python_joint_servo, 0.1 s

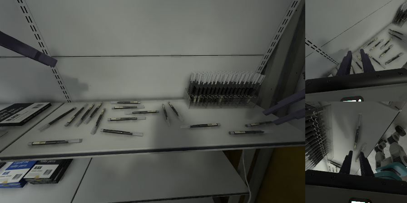R joints 99 60 -69 78 121 -102 92, 487 -292 1162, 5 57 -82, -88 -37 -31, 24. L joints 101 82 -37 105 103 -103 12, 405 405 1314, 71 -23 -67, -31 -95 0, 30. Torso joints 374. Base. Head 13 31. Camera 158 20 1367, 84 20 -51, 23 -97 0
right.servo_j([1.726, 1.048, -1.212, 1.355, 2.107, -1.774, 1.600])
right.gripper.move(0.024)
left.servo_j([1.760, 1.429, -0.650, 1.827, 1.791, -1.797, 0.207])
left.gripper.move(0.030)
torso.move(0.374)
base.move(0.000, 0.000, 0.000)
head.move(0.230, 0.540)

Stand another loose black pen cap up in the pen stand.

right.servo_j([1.712, 0.978, -1.246, 1.154, 2.166, -1.917, 1.689])
